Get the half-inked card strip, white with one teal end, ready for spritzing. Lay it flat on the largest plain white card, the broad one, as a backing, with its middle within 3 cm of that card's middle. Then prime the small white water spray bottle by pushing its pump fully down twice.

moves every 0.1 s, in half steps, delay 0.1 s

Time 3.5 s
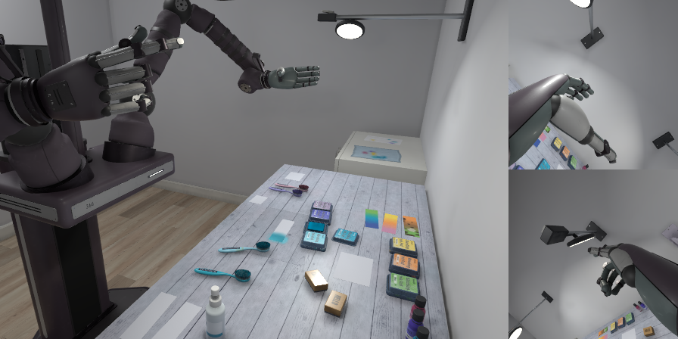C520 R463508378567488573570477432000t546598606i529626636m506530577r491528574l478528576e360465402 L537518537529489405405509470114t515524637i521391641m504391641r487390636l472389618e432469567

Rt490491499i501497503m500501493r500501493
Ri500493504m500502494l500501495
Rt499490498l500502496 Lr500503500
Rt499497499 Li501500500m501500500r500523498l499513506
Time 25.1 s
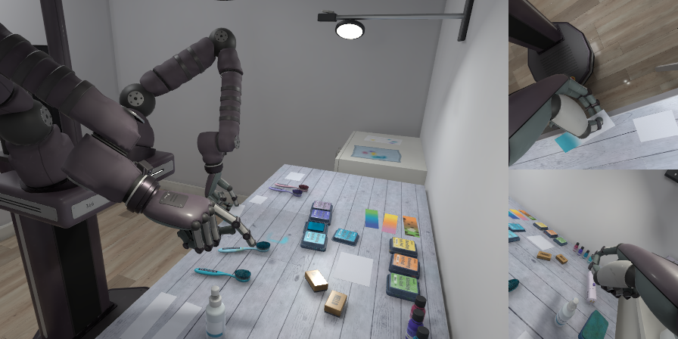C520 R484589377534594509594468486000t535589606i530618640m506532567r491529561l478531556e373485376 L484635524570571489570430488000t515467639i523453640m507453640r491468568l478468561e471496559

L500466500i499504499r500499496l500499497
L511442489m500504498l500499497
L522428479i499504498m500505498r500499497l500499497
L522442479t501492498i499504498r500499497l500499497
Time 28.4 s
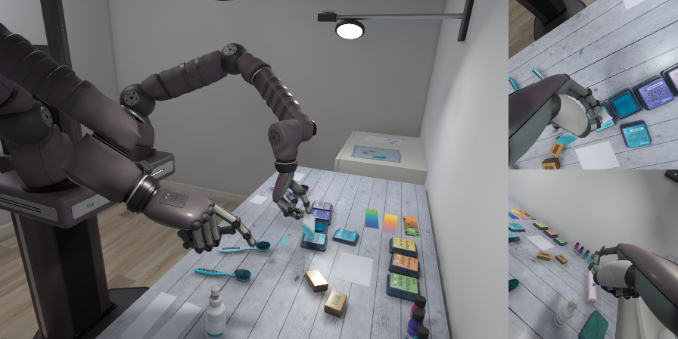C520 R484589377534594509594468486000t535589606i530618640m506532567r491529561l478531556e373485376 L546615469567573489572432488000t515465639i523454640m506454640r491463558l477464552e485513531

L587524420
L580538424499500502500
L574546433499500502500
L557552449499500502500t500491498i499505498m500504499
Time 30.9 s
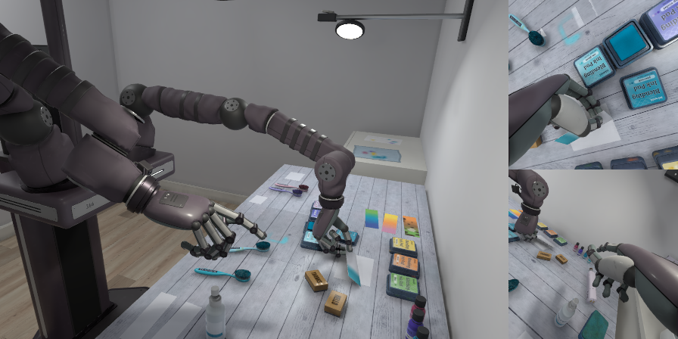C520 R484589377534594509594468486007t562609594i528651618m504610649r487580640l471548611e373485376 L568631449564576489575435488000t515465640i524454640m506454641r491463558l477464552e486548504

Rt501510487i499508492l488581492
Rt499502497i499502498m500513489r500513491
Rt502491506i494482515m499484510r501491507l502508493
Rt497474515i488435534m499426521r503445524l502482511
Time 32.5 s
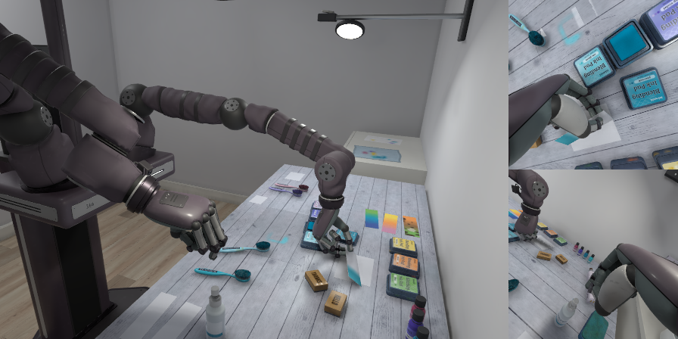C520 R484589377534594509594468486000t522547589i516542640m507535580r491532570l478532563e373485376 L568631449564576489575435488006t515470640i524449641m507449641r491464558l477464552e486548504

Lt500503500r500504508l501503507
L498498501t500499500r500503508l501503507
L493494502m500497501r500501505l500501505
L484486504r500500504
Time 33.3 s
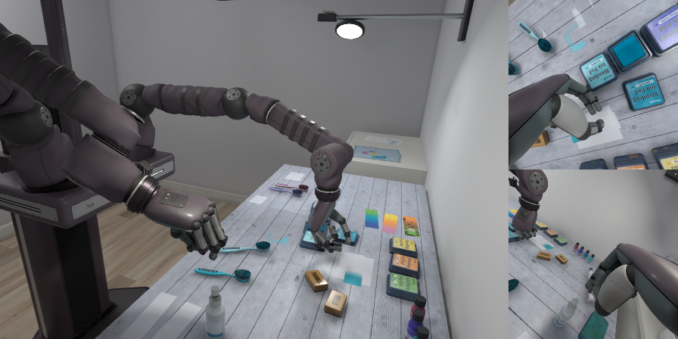C520 R484589377534594509594468486000t522547589i516542640m507535580r491532570l478532563e373485376 L564621450564576489575435487015t515473640i524443641m506442641r491468570l477468562e488536511

L444406570501500498500
L436426593499500496500
L433442606
L431450612499500496500
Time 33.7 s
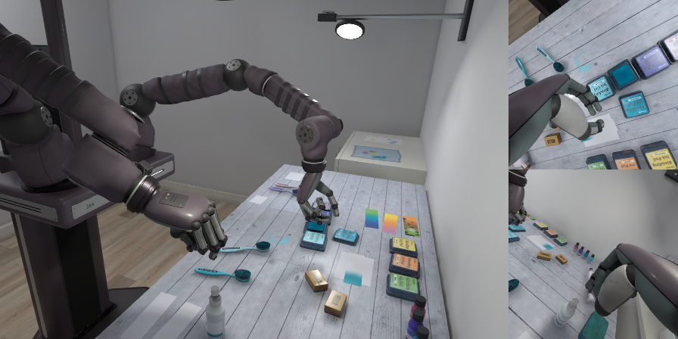C520 R484589377534594509594468486000t522547589i516542640m507535580r491532570l478532563e373485376 L554607463566574489573433488014t515473640i524443641m506443641r491468570l477468562e486516529

R499506502 L431452612
R500524500 L429452614499500496500
R500544500 L429452614
R500558500 L429452614499500496500
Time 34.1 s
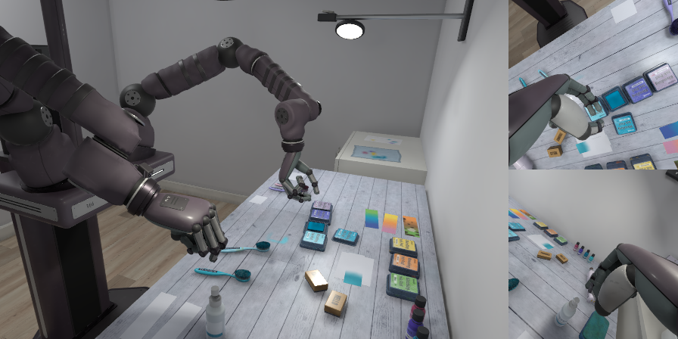C520 R485592377534594509594468486000t522547589i516542640m507535580r491532570l478532563e374487374 L543599482568572488571431488014t515473640i524443641m506443641r491468570l477468562e477500547

R500554500 L440458596
R500534500 L461474562
hold
hold
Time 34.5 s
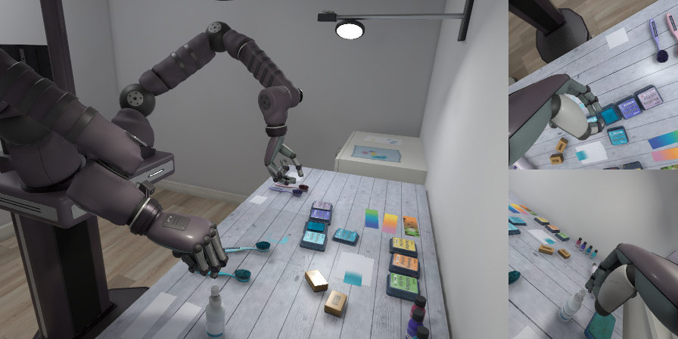C520 R485599377534594509594468486000t522547589i516542640m507535580r491532570l478532563e376493370 L535594494569571488570430488014t515473640i524443641m506443641r491468570l477468562e468491556

R498498501498498499500
hold
hold
R498510499501500498500
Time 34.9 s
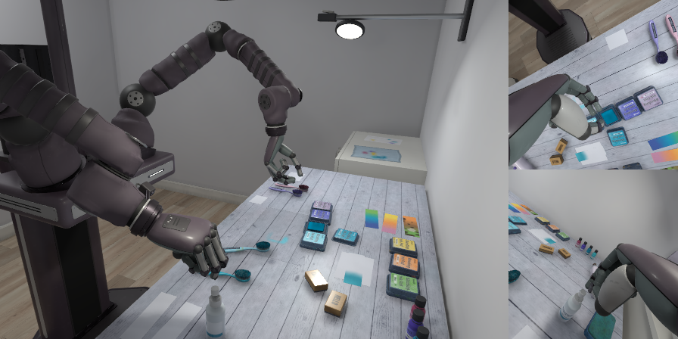C520 R485599377534594509594468487000t522547589i516542640m507535580r491532570l478532563e376493370 L535594494569572488571430488014t515473640i524443641m506443641r491468570l477468562e468491556

R496524499
R496532499
R496530501
R496528501e503530482
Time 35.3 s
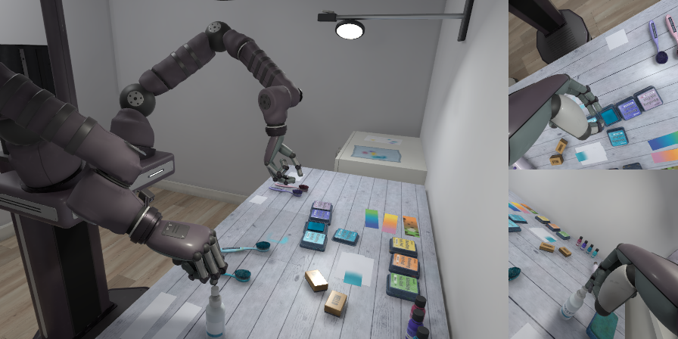C520 R484604376534593509593467487000t522547589i516542640m507535580r491532570l478532563e376497367 L535594494569572488571430488014t515473640i524443641m506443641r491468570l477468562e468491556

R496526501e502530484
R494530500e502530484
R494532500e506526487
Ri500500501e505522489
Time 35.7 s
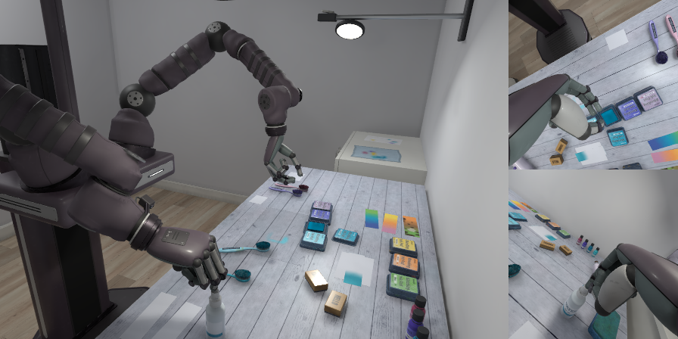C520 R485605376535593509593466487000t522547589i516542640m507535580r491532570l478532563e375500365 L535594494569572488571430488014t515473640i524443641m506443641r491468570l477468562e469491556

Ri500500501
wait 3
R492530500
R492534500
Ri499501502
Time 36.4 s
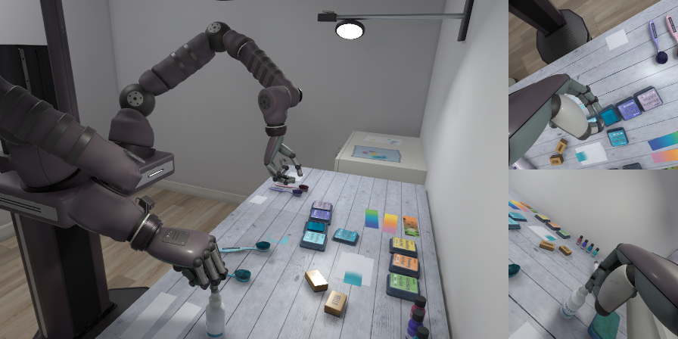C520 R485606376536593508593465487000t522547589i516541639m507535580r491532570l478532563e375501365 L535594494569572488571430488014t515473640i524443641m506443641r491468570l477468562e469491556

Ri499501502
hold
hold
R494520500i499502503
R494504500
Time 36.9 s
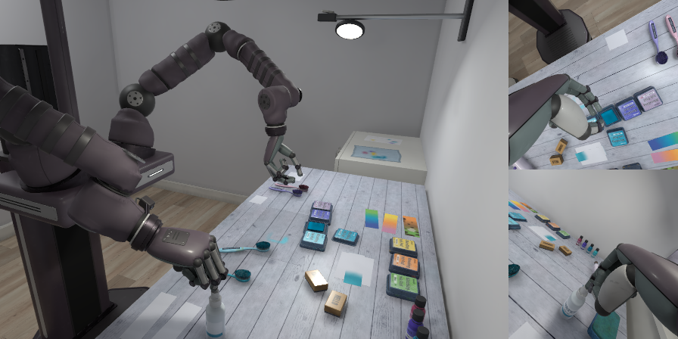C520 R485605376536593508593465487000t522547589i516541640m507535580r491532570l478532563e375500365 L535594494569572488571430488014t515473640i524443641m506443641r491468570l477468562e469491556

R496488501i499503503
R498476501i499504502
R498474501i499502501
R498478501i500501500
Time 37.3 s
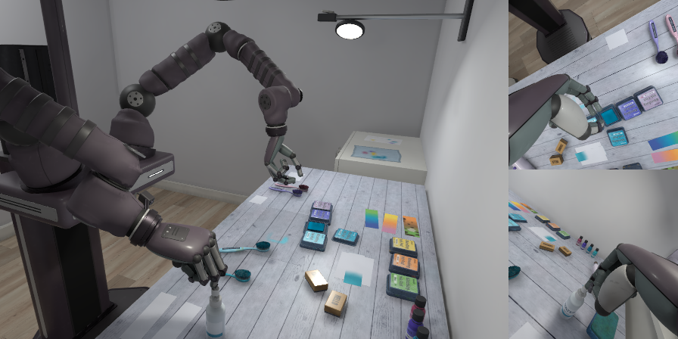C520 R484603376534593509593467487000t522547589i515544643m507535580r491532570l478532563e375497367 L535594494569572488571430488014t515473640i524443641m506443641r491468570l477468562e469491556

R498492501i500499498
R498512501
R498528501
R498536499
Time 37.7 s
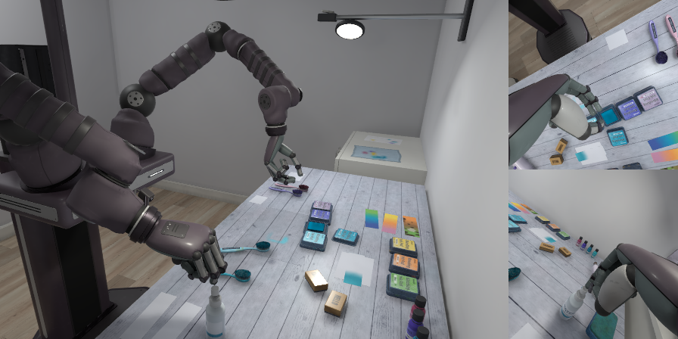C520 R484603376534593509593467487000t522547589i515543641m507535580r491532570l478532563e375497367 L535594494569572488571430488014t515473640i524443641m506443641r491468570l477468562e468491556

R496534499
R494534500
R494530500
Ri500500501
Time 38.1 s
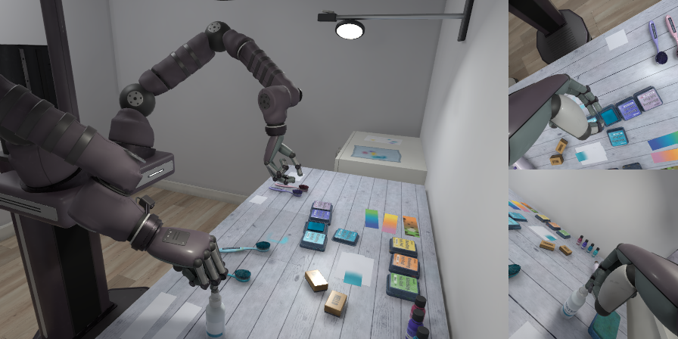C520 R485606376536593509593466487000t522547589i516542639m507535580r491532570l478532563e376500365 L535594494569572488571430488014t515473640i524443641m506443641r491468570l477468562e469491556

hold
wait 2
R494514500 Lt500506500i500495500m500495500
R494502500 Lt500512500i500488500m500488500
R496488501i499501502
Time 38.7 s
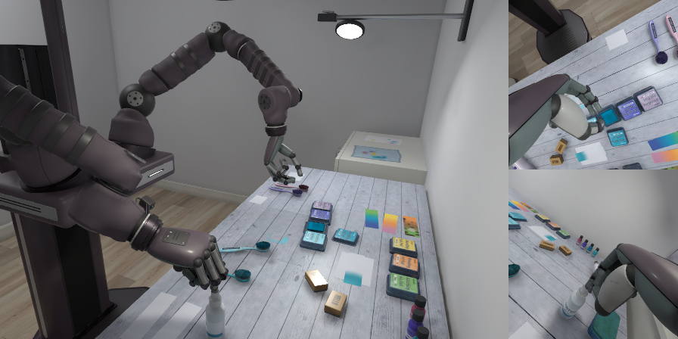C520 R485605376535593509593466487000t522547589i516542640m507535580r491532570l478532563e376500366 L535594494569572488571430488020t515476640i524441641m506441641r491468570l477468562e469491556

R496472501i499501502
R488452499i499502502
R478436496
R453426490i500499499
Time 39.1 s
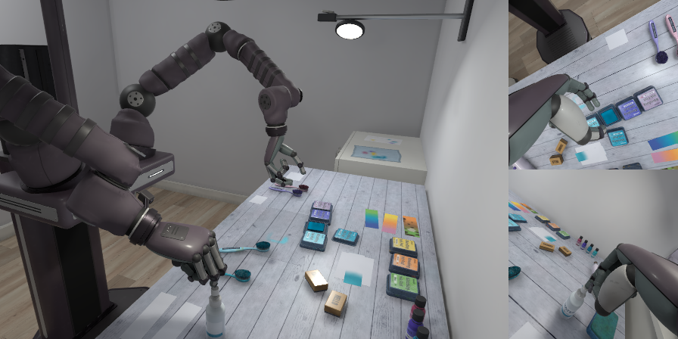C520 R484600376534593509593467487000t522547589i515543642m507535580r491532570l478532563e373493369 L535594494569572488571430488038t515484640i524432641m507431641r491468570l477468562e468491556

R428428483
R409434476
R403438474
R403440476
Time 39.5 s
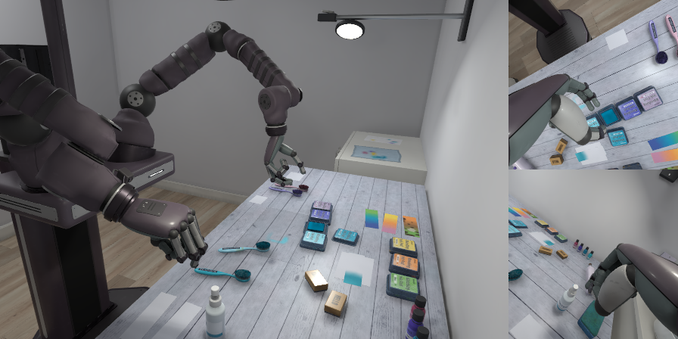C520 R474590374535593509593467487000t522547589i516542641m507535580r491532570l478532563e362486374 L535594494569572488571430488038t515484640i524432641m507431641r491468570l477468562e468491556

R409442478
R434458485
R463478492
R488492497
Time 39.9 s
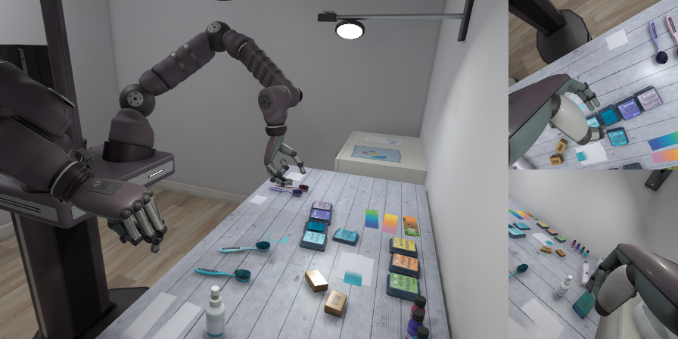C520 R458580370535593509593467487000t522547589i516542641m507535580r491532570l478532563e344482382 L535594494569572488571430488038t515484640i524432641m507431641r491468570l477468562e468491556

hold
hold
hold
hold
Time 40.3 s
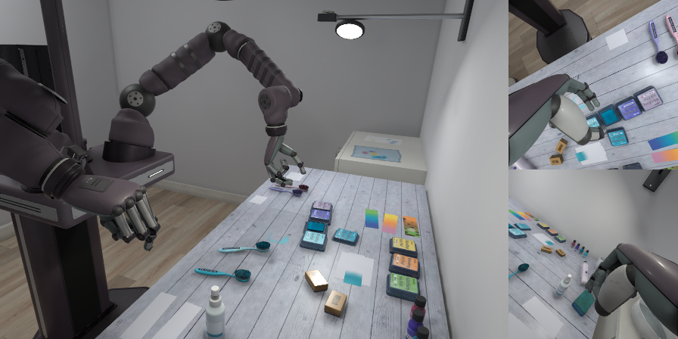C520 R458579369534593509593467487000t522547589i516542641m507535580r491532570l478532563e343482382 L535594494569572488571430488038t515484640i524431641m507431641r491468570l477468562e469491556

hold
hold
hold
hold
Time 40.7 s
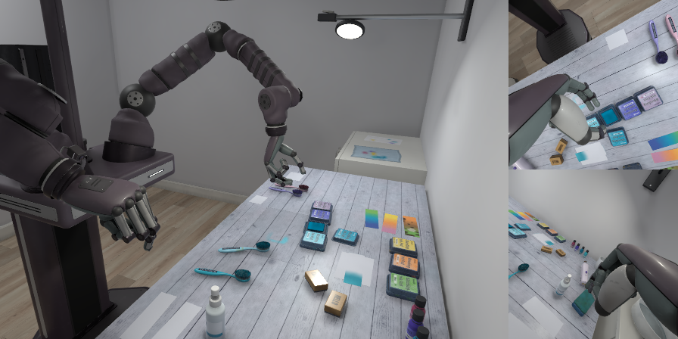C520 R458579369534593509593467487000t522547589i516542641m507535580r491532570l478532563e343482382 L535594494569572488571430488038t515484640i524431641m507431641r491468570l477468562e469491556

hold
hold
